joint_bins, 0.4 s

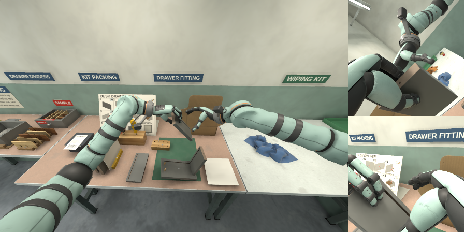R joints 70 63 -58 109 83 -37 86, 527 -53 315, -7 78 -62, 99 13 6, 81, tips 13 -18 99, 18 97 100, 4 98 101. L joints 54 27 -19 91 116 -76 -20, 515 0 319, 11 -59 -80, -5 80 -60, 9, tips 13 -26 105, 18 -47 105, 4 -48 106. Torso joints 289. Base. Camera 127 3 630, 81 3 -59, 3 -100 0

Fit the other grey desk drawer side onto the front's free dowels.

116 130 131 118 182 143 18 225 128 139 131 128 116 131 128 116 130 137 151 108 138 135 103 155 0 128 128 128 128 128 128 128 128 128 128 128 128 128
